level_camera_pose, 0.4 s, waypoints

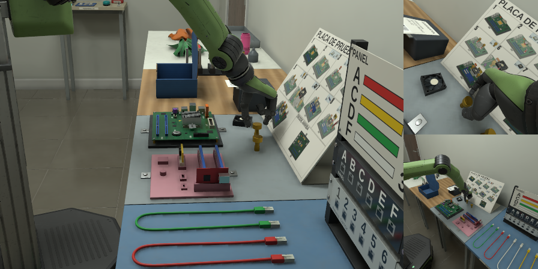R 156 428 1106, 0 100 1, 94 -1 35, 22, tips 15 21 125, 15 73 126, 6 44 74, -10 41 66. Base. Camera 1273, 1 39 92, 100 -2 0
R539607527500600501594499535022t500500500i500500500m500500500r500500500 B500500500

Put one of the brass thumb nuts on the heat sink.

R539608526500600501594499535022m500499501
